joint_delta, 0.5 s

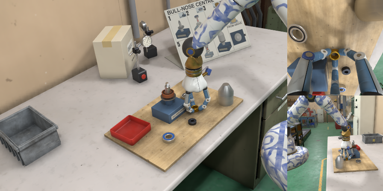R joints 43 42 29 105 -30 41 -127, 493 -162 28, 0 0 -100, -64 77 0, 23, tips 0 -21 146, 16 9 146, -17 10 146. Torso joints 475. Base. Camera 190 803 736, 40 -75 -53, -91 -40 -12

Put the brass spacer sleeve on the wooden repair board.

R501495502501502502501505t500497500i503502500m497502500 B500500500
